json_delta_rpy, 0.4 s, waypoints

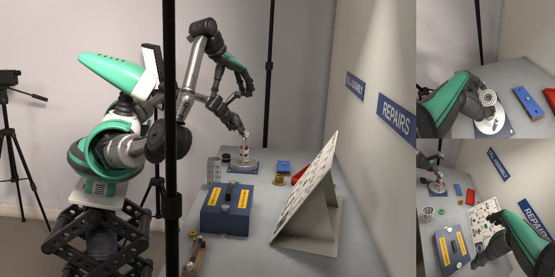R 435 -245 423, 0 -1 -100, 91 42 0, 96, tips 15 -12 123, 21 106 124, 4 106 125, -13 107 122, -28 104 102. L 576 239 163, 54 -14 -83, -26 -97 0, 25, tips 16 -19 125, 15 -73 125, 7 -45 64, -10 -42 58, -22 -42 52. Base. Camera 253 -1455 629, 9 96 -28, 100 -9 1

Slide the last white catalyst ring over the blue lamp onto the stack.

{"right": {"position": {"x": -0.5, "y": 0.3, "z": 0.3}}, "left": {"position": {"x": 4.0, "y": -0.5, "z": -29.3}, "rotation": {"roll": 0.0, "pitch": -0.1, "yaw": 0.0}, "grip": 0.11, "thumb": {"thumb_x": 0.0, "thumb_y": -7.6, "thumb_z": -1.1}, "index": {"index_x": 0.7, "index_y": 7.4, "index_z": -1.1}, "middle": {"middle_x": 0.0, "middle_y": -0.1, "middle_z": 0.0}, "ring": {"ring_x": -0.2, "ring_y": -0.2, "ring_z": -0.2}, "little": {"little_x": 0.8, "little_y": 0.8, "little_z": 0.6}}, "base": {"forward": -0.1, "left": 0.0, "turn_left": 0.0}}
